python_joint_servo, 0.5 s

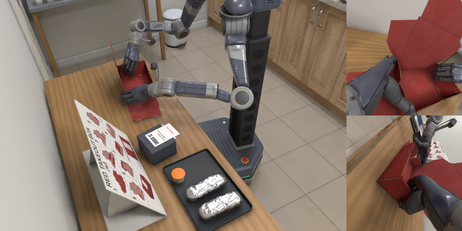R joints 45 33 -60 93 59 -69 -80, 526 -101 30, 50 4 -86, -1 100 4, 23, tips 15 30 123, 21 69 126, 4 67 125, -12 64 122, -28 64 109. L joints 74 43 -93 96 78 -40 32, 501 107 55, -2 -84 -54, -99 -4 10, 96, tips 18 37 106, 20 -130 107, 4 -130 108, -13 -131 104, -31 -125 84. Torso joints 587. Base. Camera 558 1266 916, -13 -73 -67, -97 24 -6
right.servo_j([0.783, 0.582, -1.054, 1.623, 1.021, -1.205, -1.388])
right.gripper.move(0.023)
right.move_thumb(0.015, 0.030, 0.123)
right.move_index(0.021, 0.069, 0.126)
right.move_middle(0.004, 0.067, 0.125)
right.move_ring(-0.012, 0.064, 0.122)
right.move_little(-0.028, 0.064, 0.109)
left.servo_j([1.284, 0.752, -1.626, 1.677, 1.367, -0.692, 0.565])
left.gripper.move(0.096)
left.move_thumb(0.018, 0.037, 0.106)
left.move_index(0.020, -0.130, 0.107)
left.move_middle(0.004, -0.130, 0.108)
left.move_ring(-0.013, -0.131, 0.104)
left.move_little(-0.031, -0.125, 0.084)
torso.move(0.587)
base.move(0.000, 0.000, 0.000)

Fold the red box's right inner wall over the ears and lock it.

right.servo_j([0.722, 0.642, -1.041, 1.563, 1.028, -1.263, -1.296])
right.gripper.move(0.000)
right.move_thumb(0.020, 0.069, 0.104)
right.move_index(0.020, 0.046, 0.117)
right.move_middle(0.005, 0.056, 0.121)
right.move_ring(-0.012, 0.059, 0.119)
left.servo_j([1.306, 0.722, -1.647, 1.670, 1.373, -0.661, 0.486])
left.move_thumb(0.000, 0.030, 0.110)
left.move_index(0.024, -0.126, 0.109)
left.move_middle(0.004, -0.130, 0.109)
left.move_little(-0.030, -0.125, 0.084)
torso.move(0.586)
